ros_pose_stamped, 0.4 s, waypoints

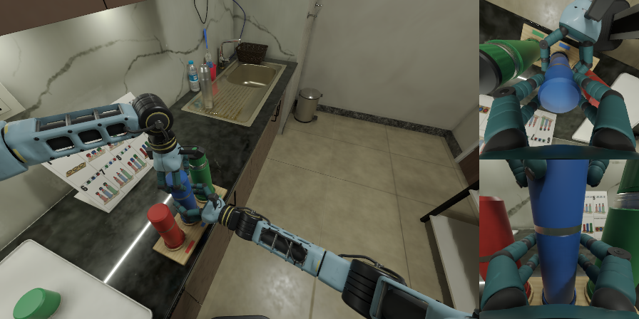R 471 163 997, 44 90 0, 90 -44 1, 56, tips 19 -37 131, 19 35 130, -19 35 130, -19 -37 132. L 473 166 1092, 0 0 -100, -100 5 0, 39, tips 21 27 130, 19 -28 131, -19 -32 131, -19 34 131. Base. Camera 133 -1 1543, 68 -2 -74, -3 -100 0
right_pose: {position: {x: 0.4711, y: 0.1626, z: 0.9967}, orientation: {x: -0.600, y: -0.376, z: -0.602, w: 0.370}}
right_gripper: {position: 0.0557}
right_thumb: {thumb_x: 0.0186, thumb_y: -0.0370, thumb_z: 0.1312}
right_index: {index_x: 0.0186, index_y: 0.0349, index_z: 0.1302}
right_middle: {middle_x: -0.0186, middle_y: 0.0350, middle_z: 0.1302}
right_ring: {ring_x: -0.0186, ring_y: -0.0370, ring_z: 0.1316}
left_pose: {position: {x: 0.4727, y: 0.1659, z: 1.0923}, orientation: {x: 0.689, y: -0.725, z: 0.000, w: 0.003}}
left_gripper: {position: 0.0392}
left_thumb: {thumb_x: 0.0212, thumb_y: 0.0271, thumb_z: 0.1301}
left_index: {index_x: 0.0186, index_y: -0.0283, index_z: 0.1307}
left_middle: {middle_x: -0.0186, middle_y: -0.0321, middle_z: 0.1308}
left_ring: {ring_x: -0.0186, ring_y: 0.0341, ring_z: 0.1312}
base: {forward: 0.0000, left: 0.0000, turn_left: 0.000}

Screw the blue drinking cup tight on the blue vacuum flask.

right_pose: {position: {x: 0.4552, y: 0.1283, z: 0.9963}, orientation: {x: -0.595, y: -0.385, z: -0.594, w: 0.381}}
right_gripper: {position: 0.0823}
right_thumb: {thumb_x: 0.0186, thumb_y: -0.0501, thumb_z: 0.1307}
right_index: {index_x: 0.0186, index_y: 0.0496, index_z: 0.1308}
right_middle: {middle_x: -0.0186, middle_y: 0.0497, middle_z: 0.1308}
right_ring: {ring_x: -0.0186, ring_y: -0.0501, ring_z: 0.1311}
left_pose: {position: {x: 0.4709, y: 0.1707, z: 1.1290}, orientation: {x: 0.681, y: -0.732, z: 0.000, w: 0.002}}
left_gripper: {position: 0.0773}
left_thumb: {thumb_x: 0.0202, thumb_y: 0.0504, thumb_z: 0.1306}
left_index: {index_x: 0.0186, index_y: -0.0486, index_z: 0.1308}
left_middle: {middle_x: -0.0186, middle_y: -0.0509, middle_z: 0.1309}
left_ring: {ring_x: -0.0186, ring_y: 0.0519, ring_z: 0.1312}
base: {forward: 0.0007, left: 0.0007, turn_left: 0.000}
